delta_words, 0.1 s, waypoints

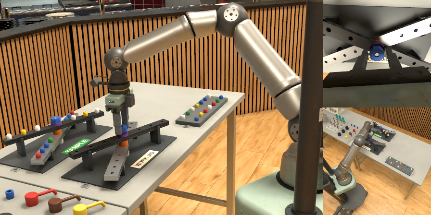R -149 520 1311, 0 100 0, 34 0 94, 44. Base. Camera 1422, -1 33 94, 100 4 0

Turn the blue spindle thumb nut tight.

R up 1 near 1 ccw 1 close 40 B500500500
